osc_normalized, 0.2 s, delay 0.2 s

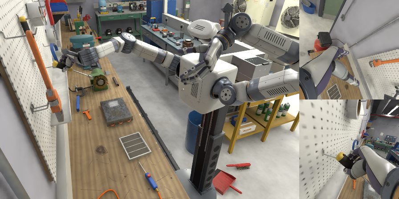R 724 -344 1463, 52 -40 -75, -5 -89 44, 24, tips 15 26 124, 24 67 126, 4 65 126, -13 62 122, -27 60 109. L 405 242 1624, 71 -61 -36, -45 -78 43, 96, tips 15 12 123, 21 -106 124, 4 -106 125, -13 -107 122, -28 -104 102. Base. Camera 811 735 1891, -41 -73 -55, -87 50 -1

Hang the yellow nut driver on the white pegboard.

[0.000, 0.003, 0.003, 0.000, 0.000, 0.000, -0.43, 0.001, -0.107, 0.000, -0.010, 0.111, -0.010, 0.000, 0.102, -0.005, 0.006, 0.081, 0.001, -0.009, 0.104, 0.004, 0.000, 0.000, 0.000, 0.000, 0.000, 0.000, -1.00, 0.000, 0.000, 0.000, 0.000, 0.000, 0.000, 0.000, 0.000, 0.000, 0.000, 0.000, 0.000, 0.000, 0.000, 0.000, 0.000, 0.000, 0.000]
